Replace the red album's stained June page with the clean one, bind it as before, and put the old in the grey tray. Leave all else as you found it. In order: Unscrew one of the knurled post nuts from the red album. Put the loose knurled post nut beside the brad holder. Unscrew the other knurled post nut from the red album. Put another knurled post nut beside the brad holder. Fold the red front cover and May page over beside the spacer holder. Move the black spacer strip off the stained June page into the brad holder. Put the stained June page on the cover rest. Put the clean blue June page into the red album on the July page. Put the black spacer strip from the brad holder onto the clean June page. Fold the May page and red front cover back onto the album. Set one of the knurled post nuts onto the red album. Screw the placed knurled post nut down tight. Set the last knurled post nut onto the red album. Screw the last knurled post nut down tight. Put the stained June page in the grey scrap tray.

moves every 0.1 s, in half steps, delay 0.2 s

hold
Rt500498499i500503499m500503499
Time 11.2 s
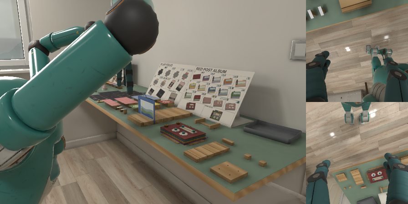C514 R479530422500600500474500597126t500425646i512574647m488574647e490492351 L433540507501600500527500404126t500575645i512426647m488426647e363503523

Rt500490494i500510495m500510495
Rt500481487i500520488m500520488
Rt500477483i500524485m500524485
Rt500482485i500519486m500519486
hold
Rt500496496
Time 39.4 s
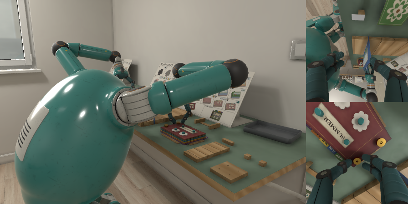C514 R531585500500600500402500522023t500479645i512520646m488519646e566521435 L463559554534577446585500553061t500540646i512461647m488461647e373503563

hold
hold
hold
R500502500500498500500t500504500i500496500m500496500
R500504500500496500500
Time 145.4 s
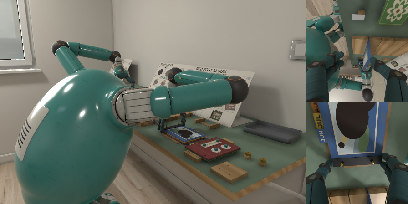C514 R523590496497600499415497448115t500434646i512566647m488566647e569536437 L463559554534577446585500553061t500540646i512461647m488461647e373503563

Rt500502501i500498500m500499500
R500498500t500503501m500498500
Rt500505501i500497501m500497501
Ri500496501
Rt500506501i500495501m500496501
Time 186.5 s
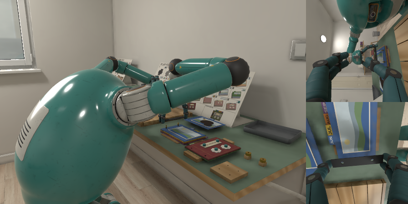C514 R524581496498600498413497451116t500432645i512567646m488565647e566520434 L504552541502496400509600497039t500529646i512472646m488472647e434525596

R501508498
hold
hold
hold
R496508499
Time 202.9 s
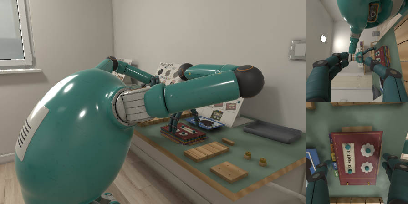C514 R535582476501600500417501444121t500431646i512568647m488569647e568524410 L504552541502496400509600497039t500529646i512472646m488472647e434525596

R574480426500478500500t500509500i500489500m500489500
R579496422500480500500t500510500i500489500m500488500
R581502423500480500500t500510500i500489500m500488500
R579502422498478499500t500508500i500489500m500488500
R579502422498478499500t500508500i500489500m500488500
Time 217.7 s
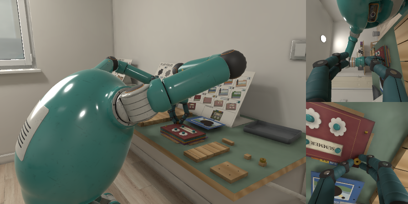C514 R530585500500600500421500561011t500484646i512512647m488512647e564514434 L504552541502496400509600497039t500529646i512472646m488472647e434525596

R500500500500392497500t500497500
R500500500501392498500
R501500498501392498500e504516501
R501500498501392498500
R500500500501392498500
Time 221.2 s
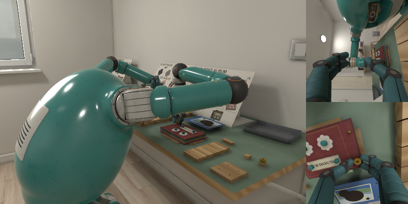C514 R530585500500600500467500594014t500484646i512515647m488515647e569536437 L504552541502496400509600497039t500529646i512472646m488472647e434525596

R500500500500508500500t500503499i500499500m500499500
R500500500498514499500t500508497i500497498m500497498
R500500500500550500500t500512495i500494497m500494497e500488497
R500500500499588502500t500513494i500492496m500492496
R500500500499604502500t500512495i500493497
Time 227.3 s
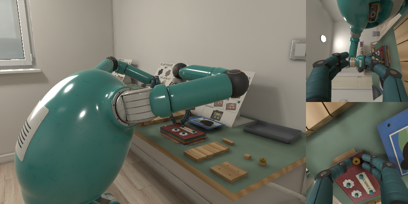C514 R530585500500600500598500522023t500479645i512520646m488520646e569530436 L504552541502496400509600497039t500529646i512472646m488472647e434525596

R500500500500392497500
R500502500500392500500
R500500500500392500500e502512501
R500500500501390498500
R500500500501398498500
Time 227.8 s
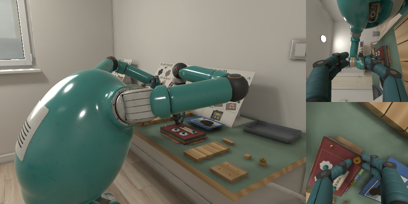C514 R530585500500600500532500595023t500479645i512520646m488520646e569534436 L504552541502496400509600497039t500529646i512472646m488472647e434525596

R500502500500438500500
R502498501500478500500
R500500500
hold
Rt500503500i500496500m500496500
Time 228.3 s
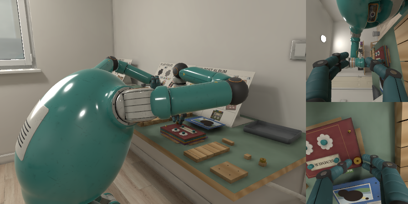C514 R531585500499600500464500593023t500479645i512520646m488520646e569537437 L504552541502496400509600497039t500529646i512472646m488472647e434525596

R500502500500502500500t500504500
R500502500500504500500t500504500i500495500m500495500
R500504500500506500500t500504500i500495500m500495500
R500502500500506500500t500504500i500495500m500495500
R500502500500504500500t500499500i500495500m500495500
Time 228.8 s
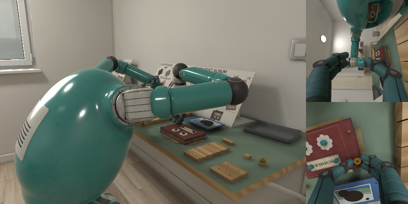C514 R530585500500600500466500594015t500483645i512516646m488515646e569537437 L504552541502496400509600497039t500529646i512472646m488472647e434525596

R500500500500504500500i500501500m500495500
R500500500500506500500i500501500m500495500
R500500500500516500500t500502499i500498499m500499499e500488497
R500500500500550500500t500505498i500494498m500497498
R500500500500588500500
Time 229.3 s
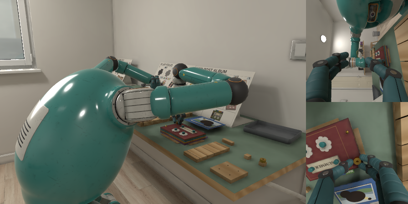C514 R530586500500600500472500596012t500483645i512514647m488510647e569537437 L504552541502496400509600497039t500529646i512472646m488472647e434525596

R500500500499604502500t500505499m500496499
R500500500499606502500t500506498m500496498
R500500500499608502500t500507498i500495498m500495498e498484499
R500500500499608502500t500508497i500494498m500494498
R502500501502608501500t500509497i500493498m500494498
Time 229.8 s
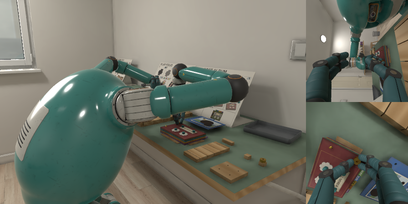C514 R530586500500600500553500585008t500485645i512511646m488509646e569534437 L504552541502497400509600497039t500529646i512472646m488472647e434525596

R502500501500608500500
R500500500499608502500e498482496
R500500500499608502500t500509496
R500500500500608500500m500494497
R502500501500608500500
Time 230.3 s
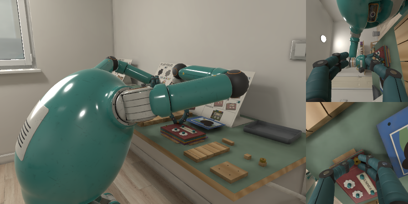C514 R530586500500600500600500499007t500485645i512511646m488509646e569530436 L504552541502496400509600497039t500529646i512472646m488472647e434525596

R503500500500608503500
R503500500500608503500e496482495
R501500498499608502500
R501500498499608502500
R503500500499608502500
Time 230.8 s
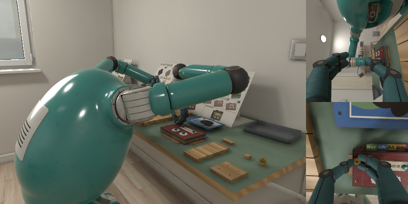C514 R530586500500600500552501414007t500485645i512510646m488508646e568527435 L504552541502496400509600497039t500529646i512472646m488472647e434525596

R502500501499608502500e496482499
R500500500499608502500
R501498498499608502500
R501500498499608502500
R501500498499608502500e494480498
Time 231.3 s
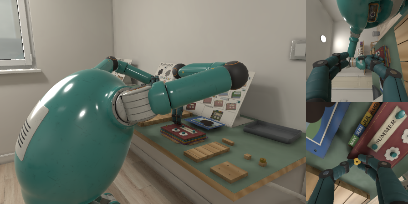C514 R530586500500600500454500411007t500485644i512510646m488508646e567523435 L504552541502496400509600497039t500529646i512472646m488472647e434525596

R501498498499608502500
R500498500499608502500
R498500499499608502500
R498500499499606502500
R500500500500606503500e494482498
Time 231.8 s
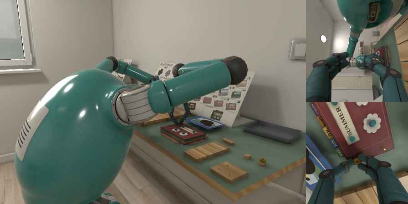C514 R531586500500600500400500493007t500485644i512510646m488509646e566519435 L504552541502496400509600497039t500529646i512472646m488472647e434525596

R500498500500600503500
R498498499499564502500i500493497m500495498
hold
R500500500
R500500500500500500500
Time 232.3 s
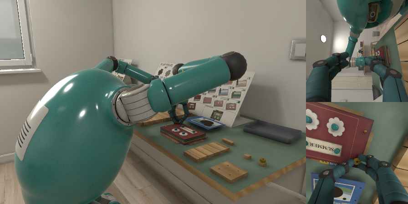C514 R530586500500600500425500566007t500485644i512510646m488509646e565515435 L504552541502496400509600497039t500529646i512472646m488472647e434525596

hold
Rt500507498i500495498m500496499
R500498500t500502499i500498499m500499499
R500498500500498500500t500499500i500501500m500501500
R500496500500494500500t500498500i500502500m500502500
R500496500501484498500t500497500i500503500m500503500
R500498500501450498500t500496500i500504500m500504500
R500500500500412500500i500507500m500508500
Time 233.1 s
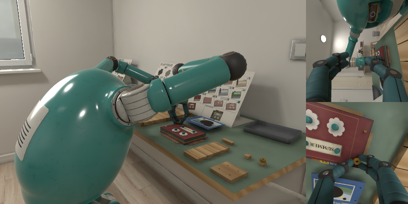C514 R530585500500600500423500564011t500483645i512512647m488510646e565515435 L504552541502496400509600497039t500529646i512472646m488472647e434525596

R500500500501396498500e503514502
R500500500501392498500m500505501
R500500500501392498500t500500501
R500500500501392498500m500502500e504514501
R501500498500392497500m500501500
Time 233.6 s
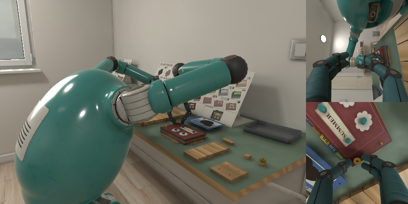C514 R530585500500600500400500493022t500479645i512519647m488518646e566519435 L504552541502497400509600497039t500529646i512472646m488472647e434525596

R500500500501392498500
R500500500501390498500e503510500
R500500500501390498500
R500500500501392498500
R500500500501392498500t500499500
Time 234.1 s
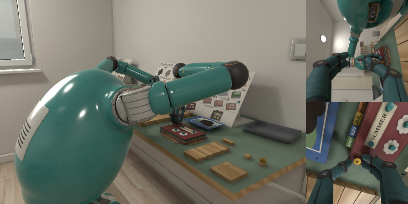C514 R531585500500600500455500411023t500479646i512520647m488520647e567523435 L504552541502496400509600497039t500529646i512472646m488472647e434525596

R500500500500392497500e502510504
R500502500500392497500
R500500500501392498500
R500500500501392498500
R500500500501392498500e500508503
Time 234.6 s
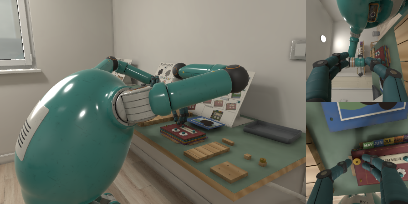C514 R531585500500600500552500415024t500479646i512520647m488520647e568526435 L504552541502496400509600497039t500529646i512472646m488472647e434525596

R500500500501392498500
R500500500501392498500
R500500500501390498500
R500500500500390497500e502512504
R500500500500392497500
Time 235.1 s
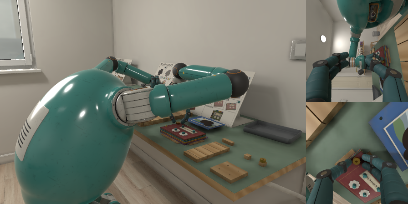C514 R530585500500600501600500500024t500479646i512520647m488520647e569530436 L504552541502497400509600497039t500529646i512472646m488472647e434525596

R500500500500392500500e500508503
R500502500500392500500
R500500500501392498500
R500500500501392498500
R500500500501392498500e499508504
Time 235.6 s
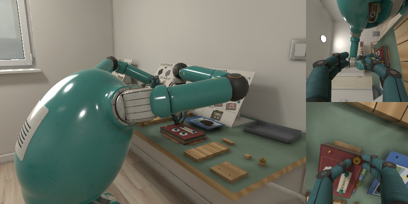C514 R530585500500600500551500586024t500479646i512520647m488520647e569534436 L504552541502496400509600497039t500529646i512472646m488472647e434525596

R500500500501398498500
R500500500501436498500
hold
hold
hold
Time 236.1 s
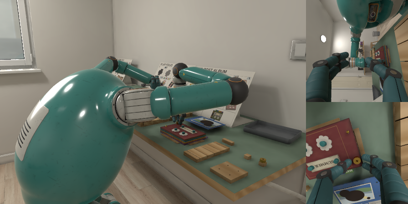C514 R530585500500600501466499594024t500479646i512520647m488520647e569537437 L504552541502496400509600497039t500529646i512472646m488472647e434525596

Rt500506500i500495500m500495500
R500502500500504500500
R500504500500506500500t500506500i500495500m500495500
Ri500495500m500495500
R500502500500504500500t500500499i500495500m500495500
R500502500500506500500i500495500m500495500
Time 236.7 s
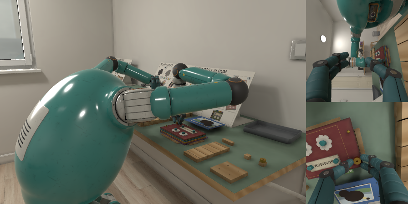C514 R530586500500600500467500594015t500483646i512515647m488515647e569537437 L504552541502497400509600497039t500529646i512472646m488472647e434525596

R500500500500508500500i500499500m500494500
R500500500500514500500m500494500
R500500500499550502500t500502500i500497499m500498499
R500500500499588502500t500506498i500494497m500497497e500488497
R500500500499604502500t500508497i500492497m500495497
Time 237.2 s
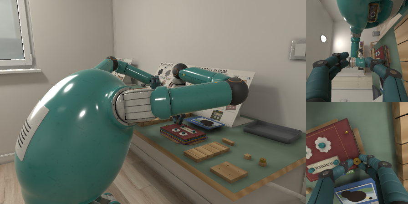C514 R530586500500600500474500597011t500483645i512512647m488509648e569537437 L504552541502496400509600497039t500529646i512472646m488472647e434525596

R500500500499606502500i500494498m500494497
R500500500499608502500t500508497i500494498m500494498e500488497
R500500500499608502500t500509496i500493497m500493497
R500500500500608500500
R500500500500608500500e497484498
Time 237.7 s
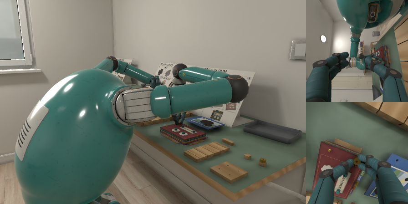C514 R530586500500600500562500579008t500484645i512510646m488509646e569534437 L504552541502496400509600497039t500529646i512472646m488472647e434525596

R500500500500606503500
R502500501500606503500t500509497
R502500501499608502500e498482496
R500500500499608502500
R500498500500608500500
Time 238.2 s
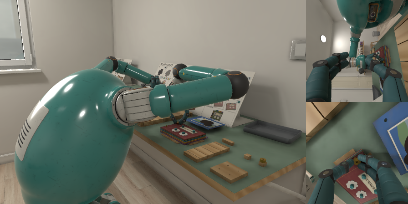C514 R530586500500600500599500489007t500485644i512510646m488509646e569531436 L504552541502496400509600497039t500529646i512472646m488472647e434525596

R500500500499608502500
R500500500499608502500
R500500500499608502500e496482499
R500500500499606502500
R500498500499606502500
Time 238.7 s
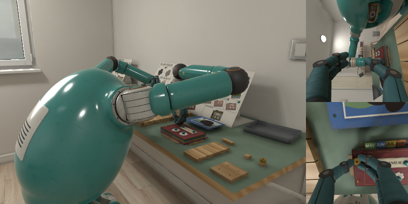C514 R530586500500600500542500409007t500485645i512510646m488508646e568527435 L504552541502496400509600497039t500529646i512472646m488472647e434525596

R500500500499608502500
R501500498499608502500e496484499
R501500498499608502500
R500500500499608502500
R500500500499608502500e495480496
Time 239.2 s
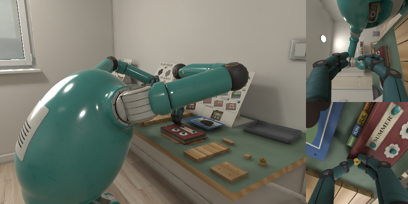C514 R530586500500600500446500416007t500485645i512510646m488508646e567523435 L504552541502496400509600497039t500529646i512472646m488472647e434525596

R500500500499608502500
R500498500499608502500
R500500500499606502500
R500500500499606502500
R498500499500600500500
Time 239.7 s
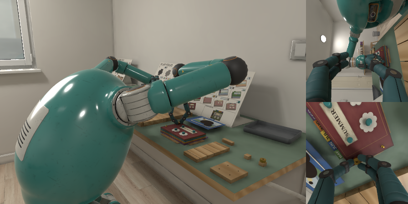C514 R530586500500600500400500502007t500485645i512510646m488508646e566519435 L504552541502496400509600497039t500529646i512472646m488472647e434525596

R500500500500564500500e497488498
hold
hold
hold
R500498500t500505498i500497499m500497499
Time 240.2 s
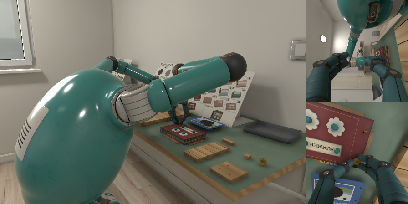C514 R530586500500600500424500565007t500485645i512510646m488508646e565516435 L504552541502496400509600497039t500529646i512472646m488472647e434525596

R500498500500498500500t500499500i500499500m500499500
R500496500500494500500t500498500i500501500m500501500
R500496500500486500500t500497500i500503500m500503500
R500498500500450500500t500497500i500504500m500504500
R500500500501412498500t500496500i500508500m500509500e504510498
R500500500501394498500t500498500m500508500
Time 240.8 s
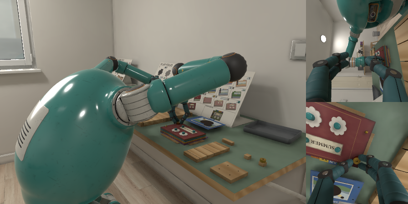C514 R530585500500600500418500557012t500482645i512512646m488511646e565516435 L504552541502496400509600497039t500529646i512472646m488472647e434525596

R500498500501392498500m500506500
R500500500501392498500
R501502498501392498500i500501500e503514502
R500502500501392498500i500501500m500501500
R500500500500392497500
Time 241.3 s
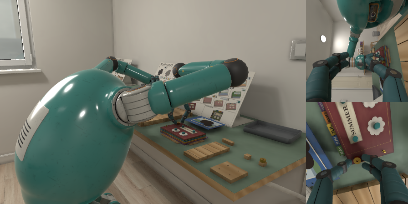C514 R530585500500600500407500462023t500479645i512519646m488519647e566521435 L504552541502497400509600497039t500529646i512472646m488472647e434525596

R500500500500390497500e503512502
R500500500501392498500
R500500500501392498500
R500500500501392498500e502514504
R500500500501392498500
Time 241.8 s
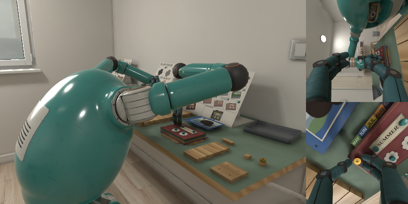C514 R531585500500600500484500401023t500479645i512520646m488520647e567524435 L504552541502496400509600497039t500529646i512472646m488472647e434525596

R500500500500392497500
R498500499500390497500e501510506
R500500500501390498500
R500500500501392498500
R500500500500392500500e502510501
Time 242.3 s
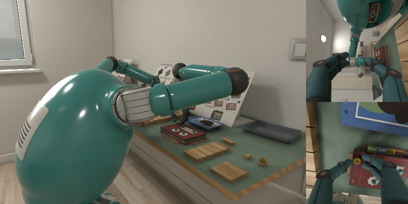C514 R530585500500600500577500436023t500479645i512520646m488520647e568528436 L504552541502496400509600497039t500529646i512472646m488472647e434525596

R500500500500392500500
R501500498501392498500
R500500500501392498500
R500500500501392498500e500508503
R500500500501392498500
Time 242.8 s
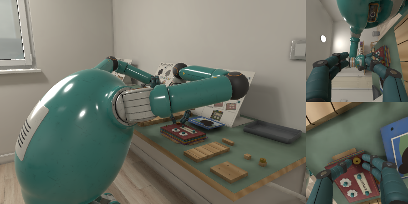C514 R530585500500600500595500532023t500479645i512520646m488520647e569532436 L504552541502496400509600497039t500529646i512472646m488472647e434525596

R500500500501392498500
R500502500500392497500
R500500500500392497500e502506501
R500500500501390498500
R500500500501398498500
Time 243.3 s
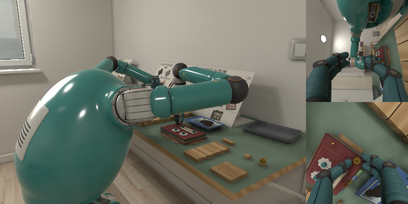C514 R530585500500600500522500598023t500479645i512520646m488520647e569536437 L504552541502496400509600497039t500529646i512472646m488472647e434525596

R500500500500438500500
R500500500500478500500
hold
hold
R500502500500504500500t500503500i500496500m500496500
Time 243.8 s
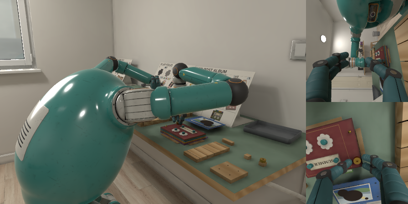C514 R530585500500600500463500593023t500479645i512520646m488520647e569537437 L504552541502496400509600497039t500529646i512472646m488472647e434525596

R500504500t500504500i500495500m500495500
R500504500500504500500m500495500
R500502500500506500500t500504500i500495500m500495500
Rt500504500i500495500m500495500
R500500500500504500500t500499500i500495500m500495500
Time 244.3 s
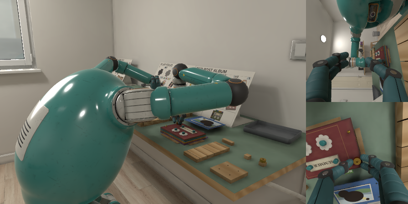C514 R530586500500600500466500594015t500483645i512515646m488515647e569538437 L504552541502496400509600497039t500529646i512472646m488472647e434525596

R500500500500508500500t500498500i500495500m500495500
R500500500500516500500i500500499m500495500
R500500500499550502500t500504499i500498499m500498499
R501500498499586502500t500508498i500495498m500496498e498488499
R501500498499604502500t500511496i500493497m500493496
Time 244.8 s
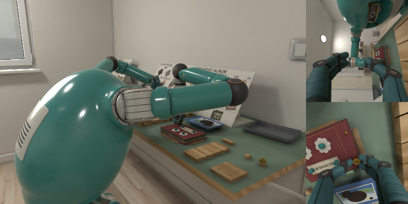C514 R530586500500600500478500598011t500482645i512511646m488510647e569538437 L504552541502496400509600497039t500529646i512472646m488472647e434525596

R500500500499608502500i500493497m500492496
R500500500499608502500i500493497e498486499
R500500500500608500500t500509497i500493498m500492497
R500500500500608500500
R502500501500608503500m500493497e500486497
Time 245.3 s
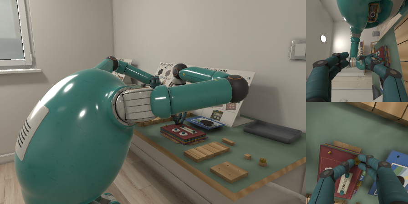C514 R530586500500600500569500572007t500485645i512510646m488509646e569535437 L504552541502496400509600497039t500529646i512472646m488472647e434525596

R502500501500608503500
R500500500499608502500
R500500500499608502500e497482498
R500500500499608502500
R500500500499608502500t500508497m500494498
